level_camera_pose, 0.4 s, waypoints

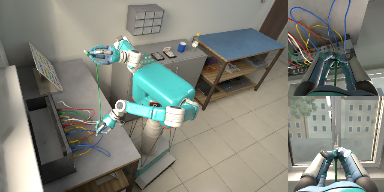R -156 476 783, -85 -28 -45, -50 68 53, 2, tips 0 0 121, 6 0 124, 0 15 123, -15 0 123. L -117 969 757, -56 78 -26, 74 34 -58, 6, tips 0 4 121, 7 0 121, 0 -15 122, -15 0 122. Base. Camera 1164, 10 66 75, 99 -14 0
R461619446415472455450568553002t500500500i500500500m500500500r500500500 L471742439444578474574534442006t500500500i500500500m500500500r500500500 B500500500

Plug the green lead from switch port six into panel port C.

R460623446415474455451569553000t500516488i469500475m501472481r528501481 L471742439443578474570530435000t500485489i476500481m500526484r526500484
